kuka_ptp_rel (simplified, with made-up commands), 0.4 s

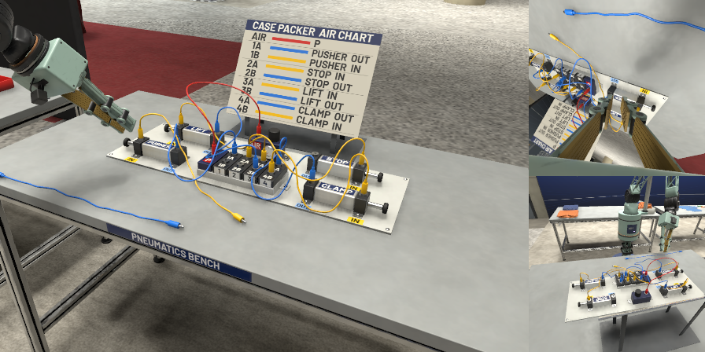R joints -7 39 120 -126 27 125, 878 -20 155, 60 -30 -74, 5 94 -34, 21. Torso joints 167. Camera 128 -725 567, 80 34 -49, 41 -91 3

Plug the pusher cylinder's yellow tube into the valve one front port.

PTP_REL {A1 2.85, A2 -0.30, A3 -2.30, A4 16.30, A5 -2.64, A6 -31.91}
